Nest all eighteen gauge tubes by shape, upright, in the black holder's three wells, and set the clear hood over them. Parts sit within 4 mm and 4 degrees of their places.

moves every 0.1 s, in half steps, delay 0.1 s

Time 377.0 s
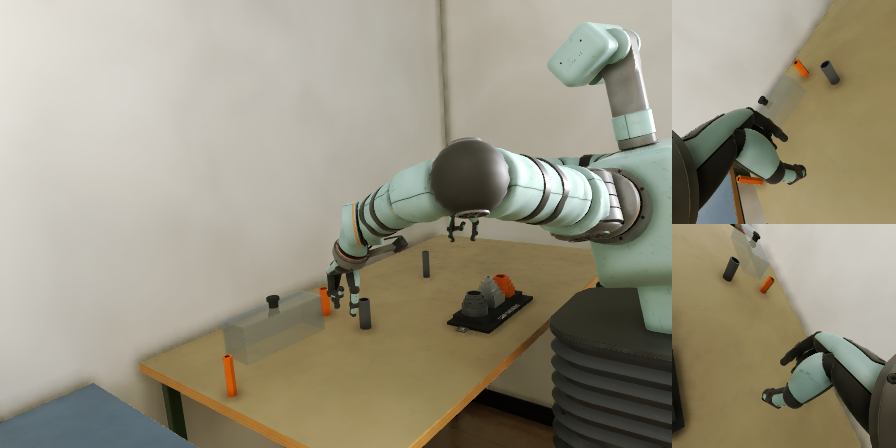C511 R578586599501600500402501518026t512513604i513566606m506537562e675550616 L498586488500600500555500417026t512487604i513434606m505463562e540518405

R418496439501492503500
R416496438499492502500
R418498439499492502500
R418498439499492502500
R418496439501492503500
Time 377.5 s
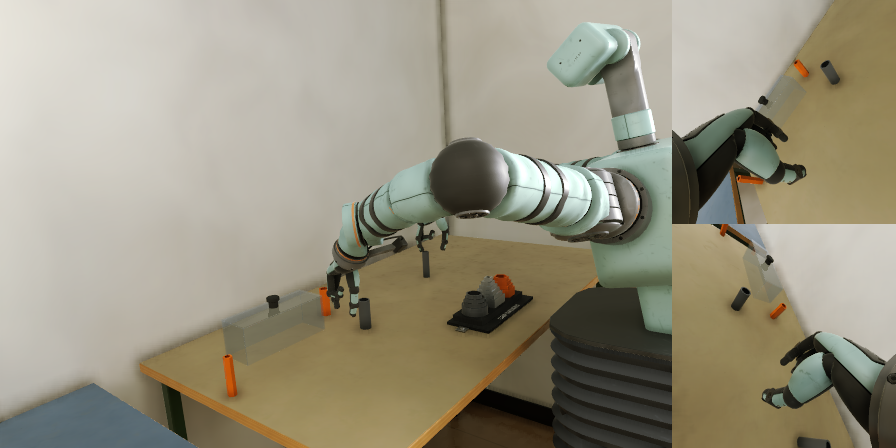C511 R554586581501600500400501510026t512513604i513566606m506537562e647554611 L498586488500600500556500417026t512487604i513434606m505463562e540518405

R418496439501492503500
R420496440499492502500
R420498440499494502500
R419502442501494503500
R419508442500492504500
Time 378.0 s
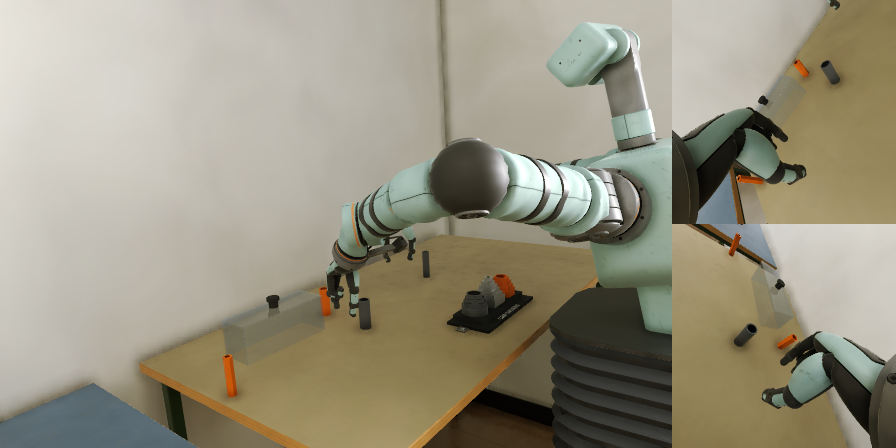C511 R531587564501600500400501503026t512513604i513566606m506537562e622553597 L498586488500600500556500417026t512487604i513434606m505463562e540518405

R421516443498492504500
R425530447499494502500
R435542454501496503500
R459538470500498504500
R482530487
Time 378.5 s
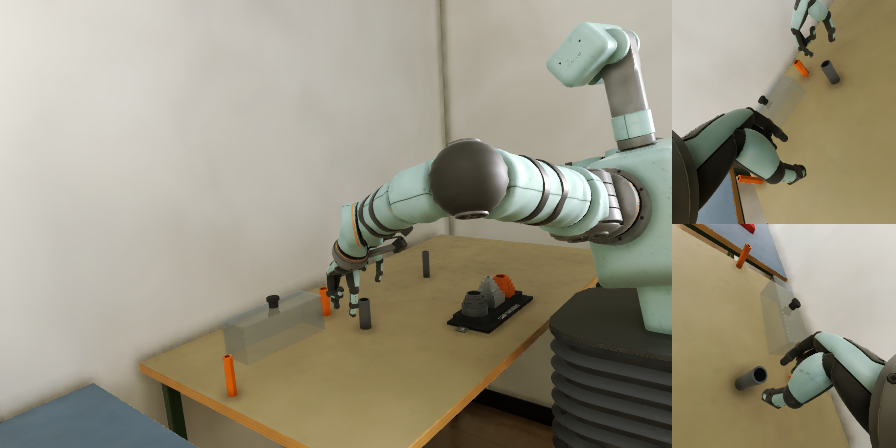C511 R510595549502600500400502496026t512513604i513566606m506537562e605553573 L498586488500600500556500417026t512487604i513434606m505463562e540518405

R496522498
R504516502
hold
R502498501
hold
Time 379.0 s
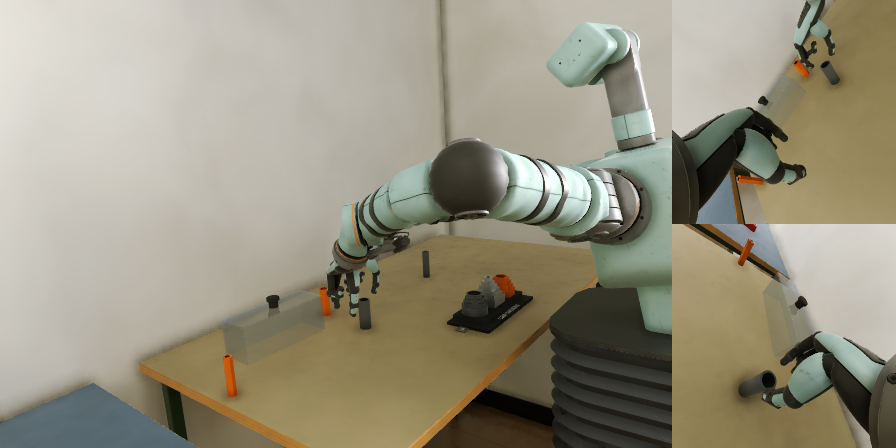C511 R509600548500600500400500496026t512513604i513566606m506537562e603556569 L498586488500600500555500417026t512487604i513434606m505463562e540518405

hold
R504496500
hold
R506496501
R507496503
hold
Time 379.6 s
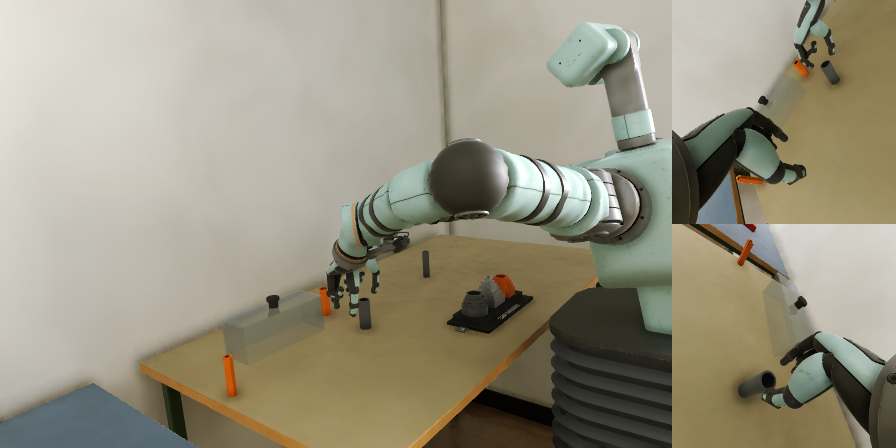C511 R509600548500600500400500496026t512513604i513566606m506537562e603556569 L498586488500600500555500417026t512487604i513434606m505463562e540518405

hold
hold
R505512498t500502500i500499500
R505526498t501507499i501494499
R504522500t500502500i500498500
R504512500t500503500i500497500
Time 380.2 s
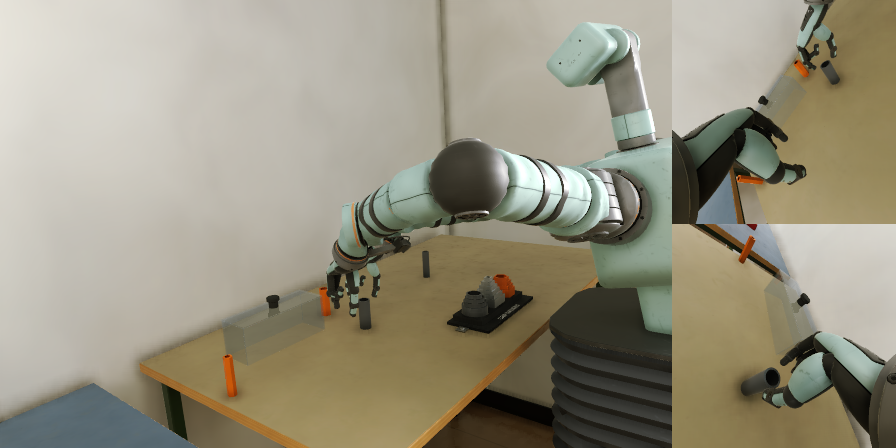C511 R509603548500600500400500497024t513515604i513565605m506537562e604557569 L498586488500600500555500417026t512487604i513434606m505463562e540518405

Rt500498500i500501500
hold
Rt500498500i500501500
hold
Rt500502500i500498500
R504498500t500505500i500495500
hold
Ri500496500
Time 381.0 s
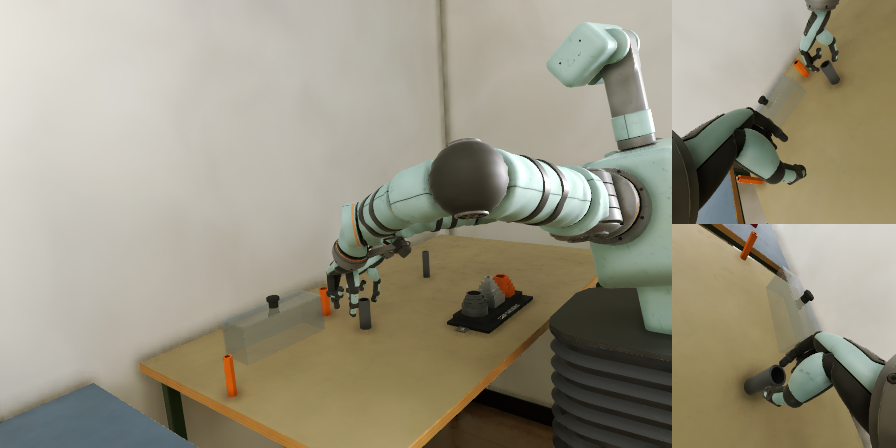C511 R509605548500600500400500497020t513517604i513562605m506537562e604558568 L498586488500600500555500417026t512487604i513434606m505463562e540518405

Rt500503500i500495500
Rt500503500
Ri500498500
Ri500497499
Rt501506499i501493498m500500498
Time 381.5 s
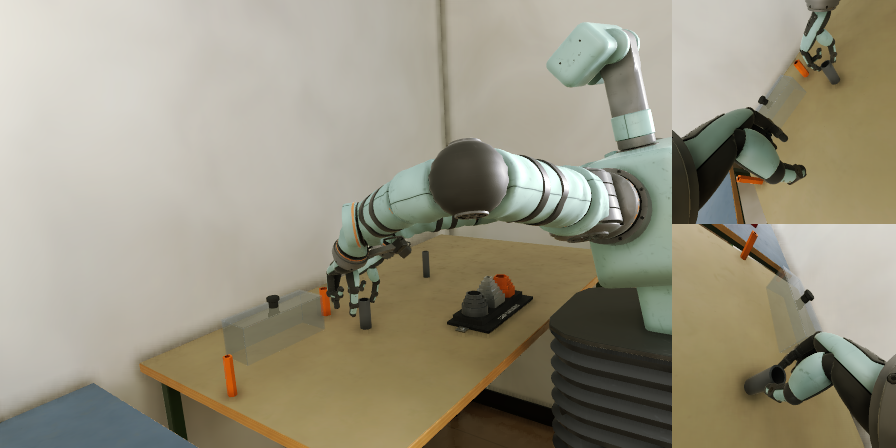C511 R509605548500600500400500497015t513520604i513558606m506537562e604559569 L498586488500600500555500417026t512487604i513434606m505463562e540518405

R503486499t501508498i501491497m500500497
R504472500i501492498
R515452501t500510498i501491498m500500497
R527436499501504498500m500500497
R548428501499508497500t500509498
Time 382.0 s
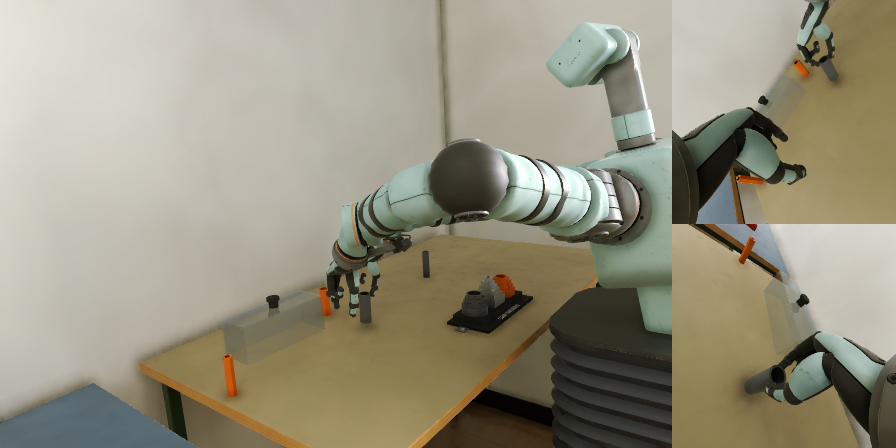C511 R510600548500600500400500496013t513521604i513556605m506537559e604557571 L498586488500600500555500417026t512487604i513434606m505463562e540518405

R571428500497512496500m500500497e528476562
R587438499495516496500
R594448498494518493500
R598460498494518493500m500500498
R602470500494520493500
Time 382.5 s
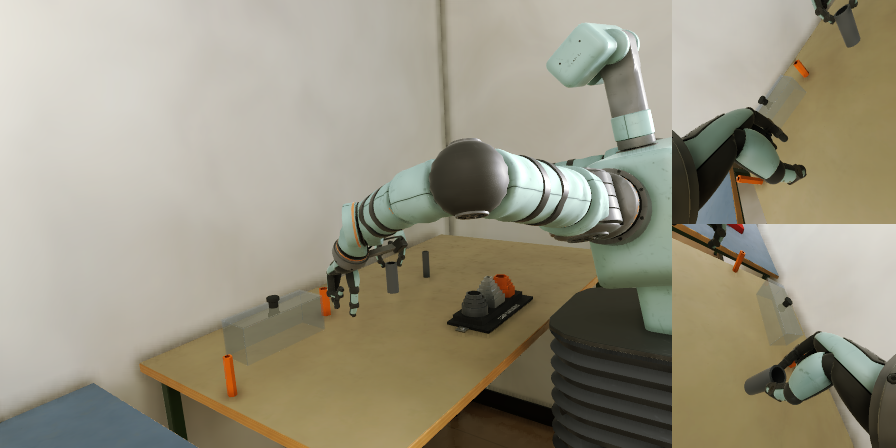C511 R529583548502600497400502509013t513521604i513556605m506537555e613551587 L498586488500600500555500417026t512487604i513434606m505463562e540518405

R606480499495520491500
R606488499495520491500
R606492499493520492500
R603496498493520492500
R583502497496516494500
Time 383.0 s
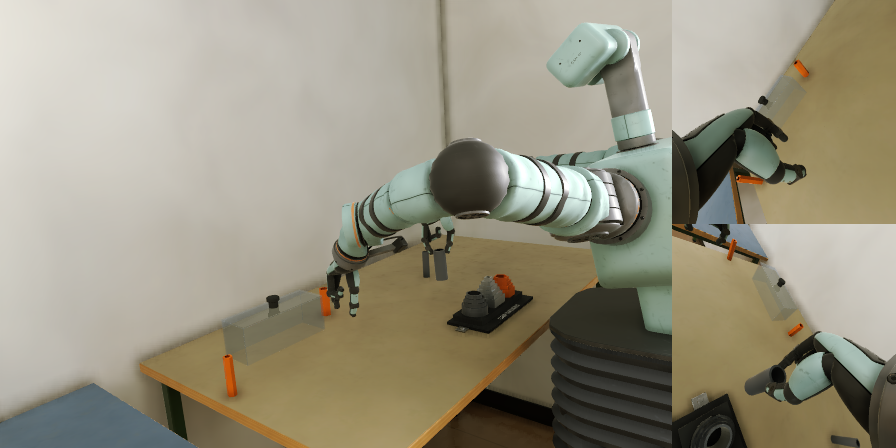C511 R557579547505599491404507527013t513521604i513556605m506537553e626545601 L498586488500600500555500417026t512487604i513434606m505463562e540518405

R560506500498510495500
R536512499498506495500
R520514500
R511512501
R506510501
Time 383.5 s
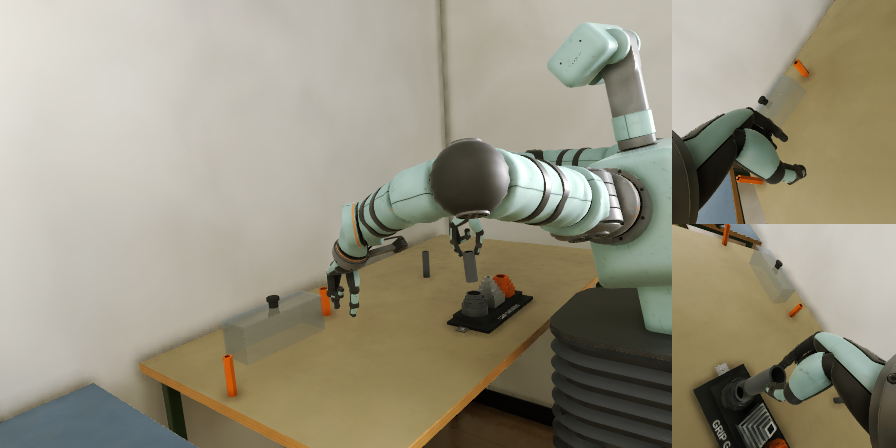C511 R572581547508599489407511536013t513521604i513556605m506537553e632542606 L498586488500600500555500417026t512487604i513434606m505463562e540518405

R504510500
R503510499
hold
hold
hold
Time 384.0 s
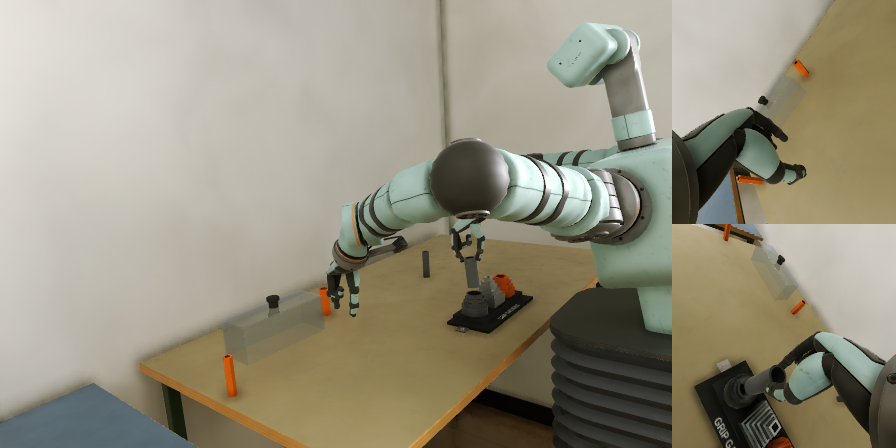C511 R572585547508599489407512536013t513521604i513556605m506537553e633545606 L498586488500600500555500417026t512487604i513434606m505463562e540518405

hold
hold
hold
R501498498
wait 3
R504504500497500501500
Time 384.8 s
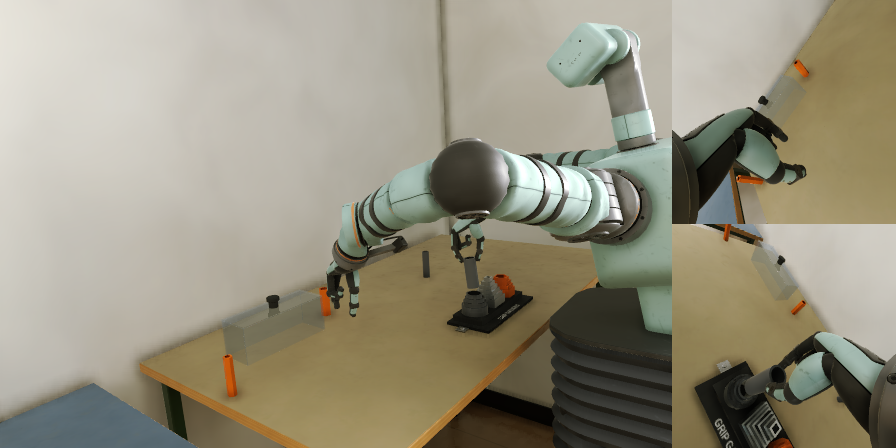C511 R572585547508599489407512536013t513521604i513556605m506537553e632545605 L498586488500600500555500417026t512487604i513434606m505463562e540518405

R504512500
R504510500
R504506500
hold
R502502501
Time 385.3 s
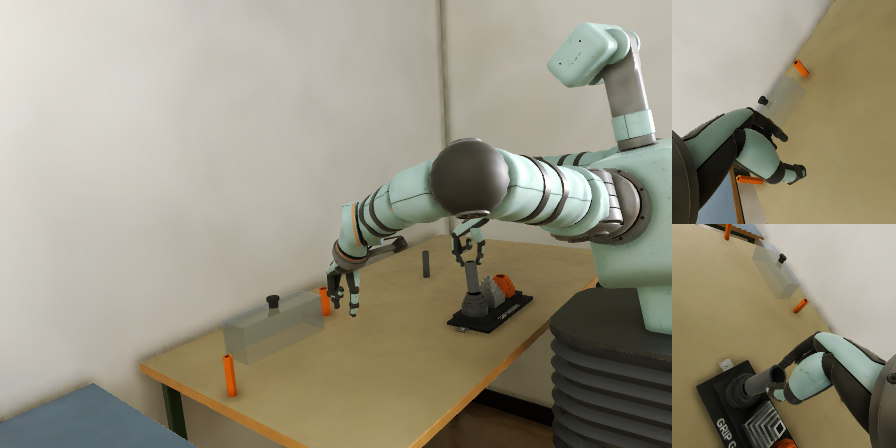C511 R572587547508599487407512536013t513521604i513556605m506537553e633547606 L498586488500600500555500417026t512487604i513434606m505463562e540518405

R501502503
R501502503502500501500
R508502493512500508500
R515502483522500515500e478502485
R511500485516500512500e484502488
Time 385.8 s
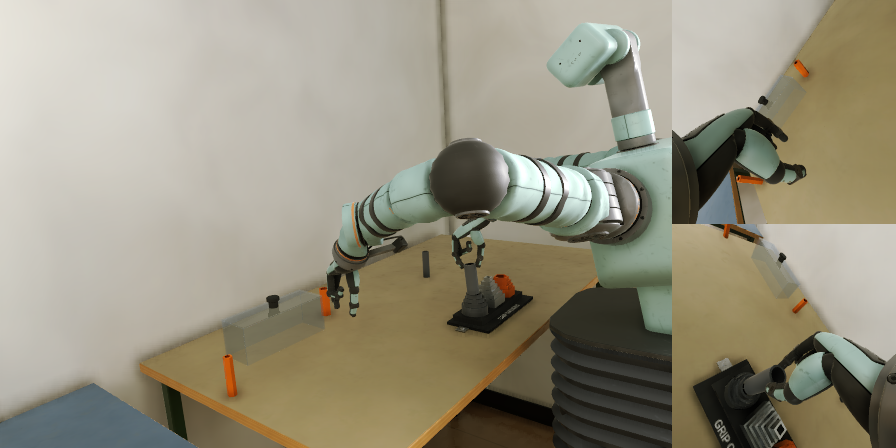C511 R572589547506599491407508536013t513521604i513556605m506537553e632548605 L498586488500600500555500417026t512487604i513434606m505463562e540518405

Re494502495
hold
hold
R502496501
hold
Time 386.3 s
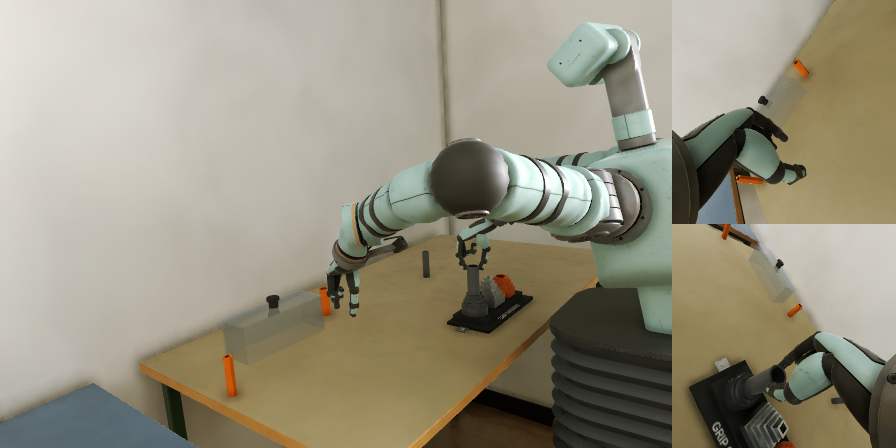C511 R573589545500600498407501536013t513521604i513556605m506537553e630548604 L498586488500600500555500417026t512487604i513434606m505463562e540518405

R503504499
R504518500
R504530500
R503538499
R503540499
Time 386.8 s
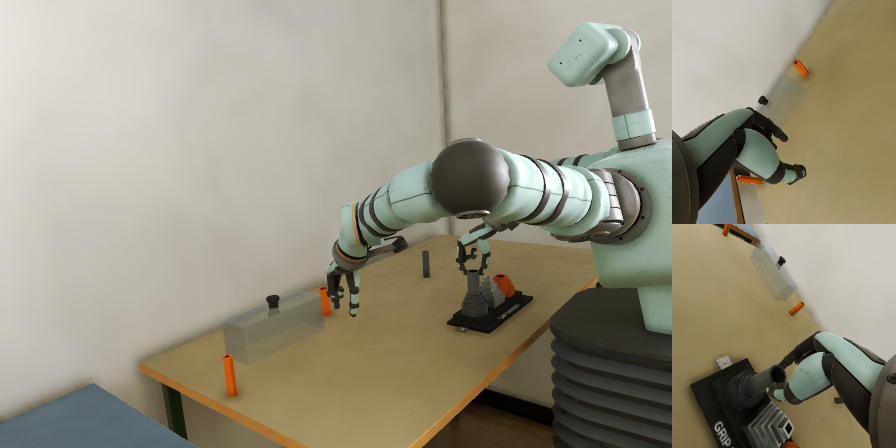C511 R573593545500600498407501536013t513521604i513556605m506537553e631551603 L498586488500600500555500417026t512487604i513434606m505463562e540518405

R504536500
R504526500
R503516499
R503508499
hold
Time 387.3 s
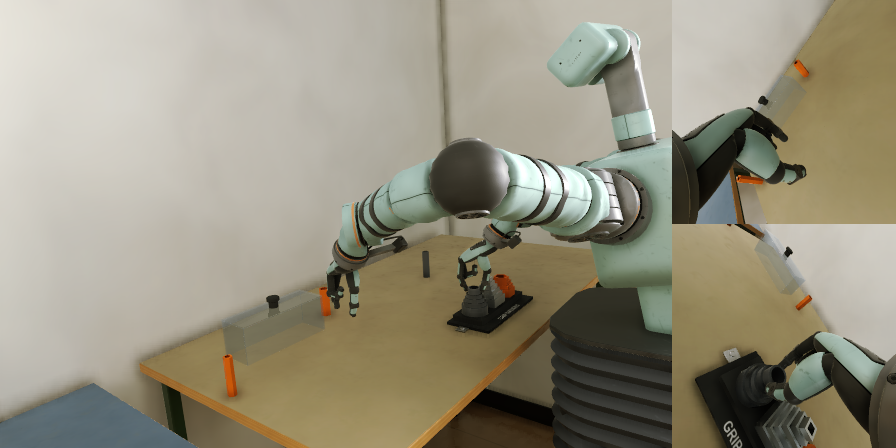C511 R573603545500600498407501536013t513521604i513556605m506537553e632558603 L498586488500600500555500417026t512487604i513434606m505463562e540518405

hold
hold
Rt500505499i500496499 L499496522t500497500i500503500
R503498499t500501500i500499500 L497496545t501493499i501507499m500500498
Rt500499500i500501500 L493496565t500498500i500503500m499500500
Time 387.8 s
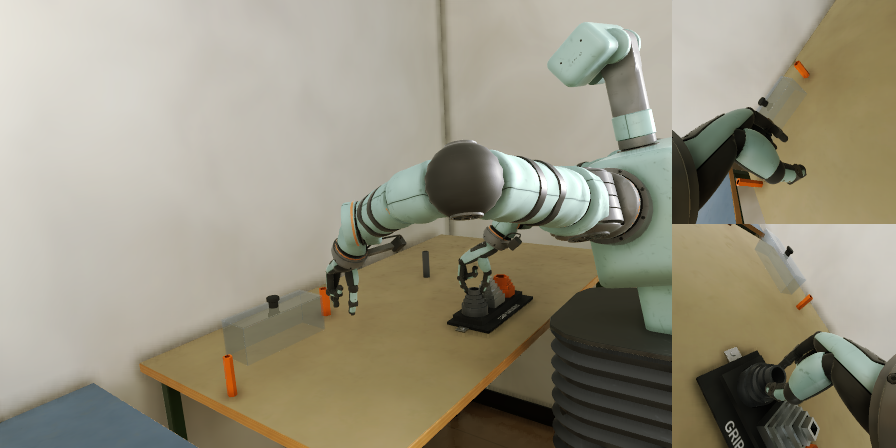C511 R574603545500600498407501536013t513521604i513557605m506537553e632559603 L498586491500600500555500417024t513486604i513435606m505463562e538519406

R502496501t500498500i500501500 L490496582t500501500i500499500
R504480502t500498500i500502500 L489496594m500500501
R504464502t500497500i500503500 L487496602
R502462505t500496500i500504500m500500501 L487496607
R500466513i500504500m500499505 L487496607501502503500
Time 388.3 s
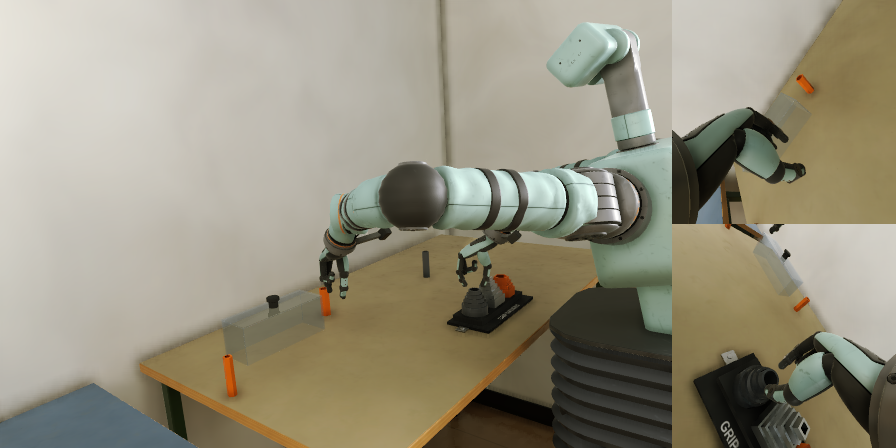C511 R573599545500600498407501536018t513518604i513560605m506537553e632556603 L493586516501600500555500417023t513486604i513436605m505463562e526525424

R498468532m500500505 L486496609e473518604
R496472551500502500500m500500505 L486496609
R494482574502504501500i500501500m499500505 L487496607
R490494591 L487498607502500501500
R489498599500504500500 L487504607
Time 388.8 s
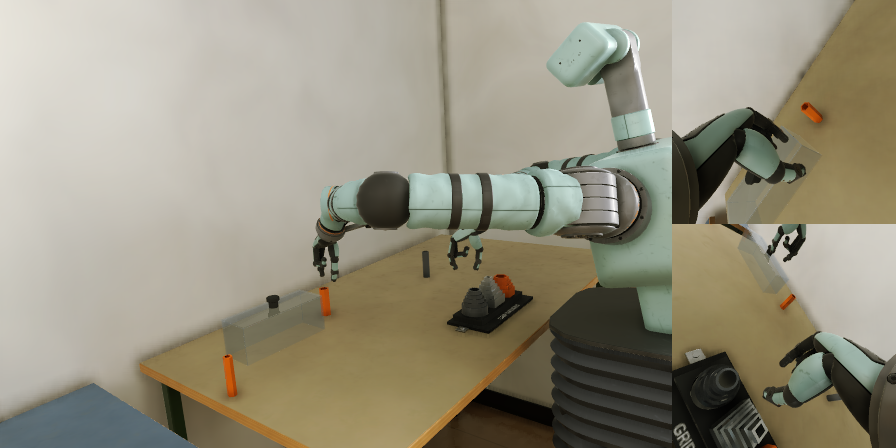C511 R571593560500600499407501538022t512515604i513563605m505536560e639551608 L489587546501600500555499416024t513486604i513436605m505463562e519531452

R488496600500504500500 L486514604
R487496598502504501500 L485530597
R487498598502504501500 L488540587
R489496599502504501500 L494540555
R489496599501504503500 L499534526
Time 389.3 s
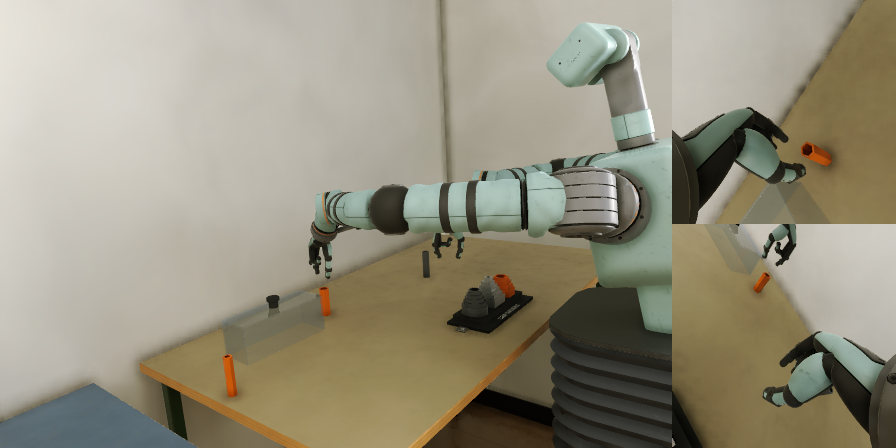C511 R567593588501600499409501541022t512515604i513564605m505536562e653550614 L485595572502600499554499416024t513486604i513436605m505463562e525540483

R488496596501504503500 L499522506
R486496595502504501500 L501514498
R486496595502504501500
R487498598502504501500
R488498596502504501500
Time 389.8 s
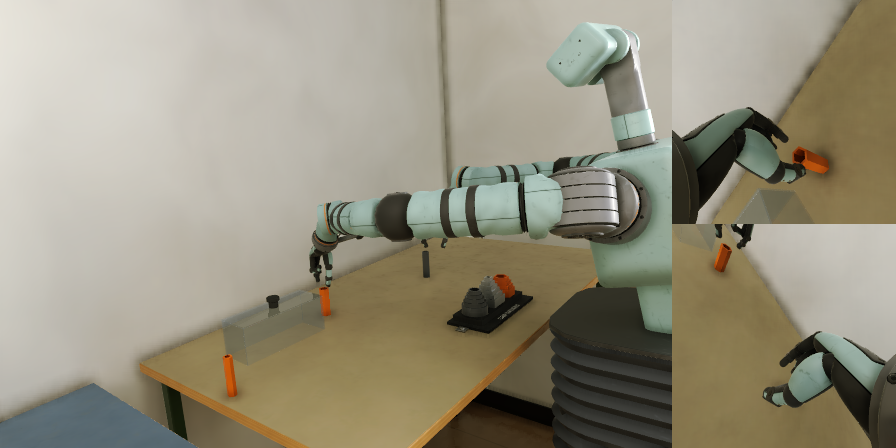C511 R563593616500600499410501544022t512515604i513564605m505536562e658550615 L484600575500600500555500416024t513486604i513436605m505463562e528545488

R488498587502504501500 L502496496500502500500
R491504562502504501500
R495510535
R497512516
R499512506
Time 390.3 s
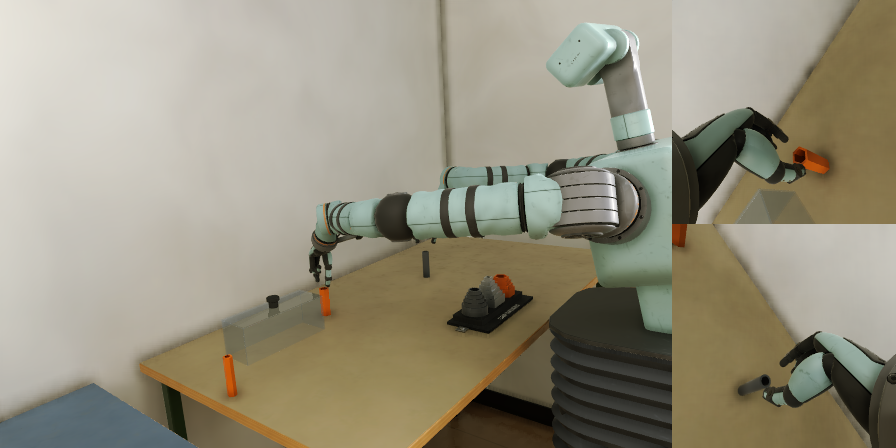C511 R560595634500600499411500546022t512515604i513564605m505536562e655551614 L484600575500600500554500416024t513486604i513436605m505463562e528545488

R502512501
R501508498
R502502496
hold
R501498498
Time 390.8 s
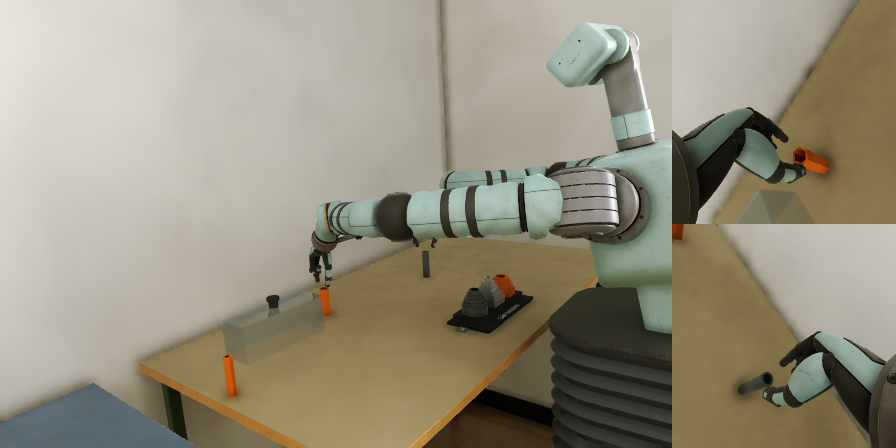C511 R560598635500600500411500547022t512515604i513564605m505536562e655553613 L484600575500600500554500416024t513486604i513436605m505463562e528545488

hold
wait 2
R500496496
L504496495
hold
R502496496 L504496497
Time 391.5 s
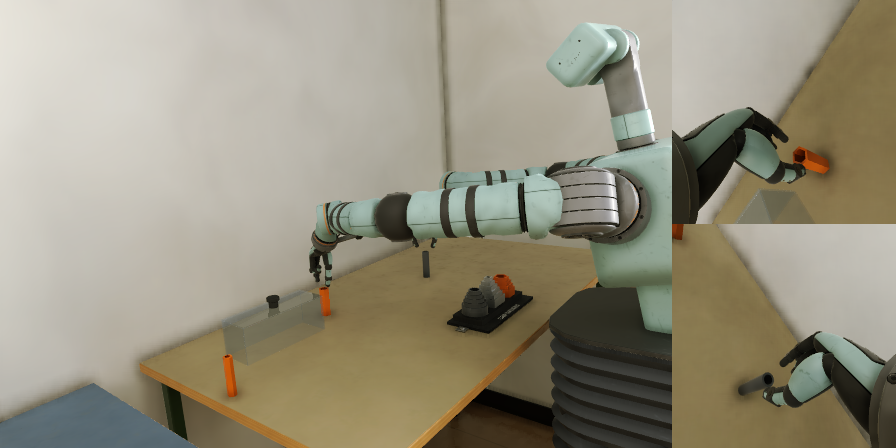C511 R560598635500600500412500547022t512515604i513564605m505536562e654553613 L484600575500600500554500416024t513486604i513436605m505463562e528545488

hold
hold
L504512495500498500500t500497500i500502500
L506526496t500493499i500506499m500500499
L504522497t500498500i500502500m500501500
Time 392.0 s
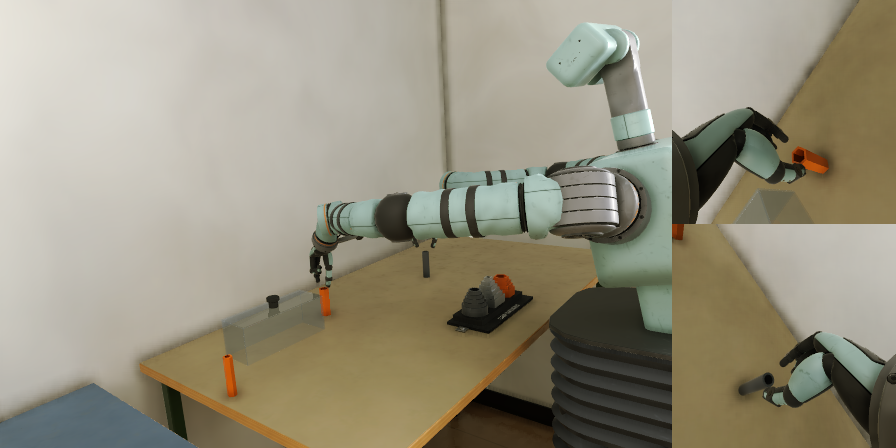C511 R560598635500600500411500547022t512515604i513564605m505536562e655553613 L485601575500600500554500416023t513486604i513436605m505463562e528545488

L504512497t500494499i500505499m500500499
Lt500501500i500499500m500500501
L504498495
Lt500503501
hold
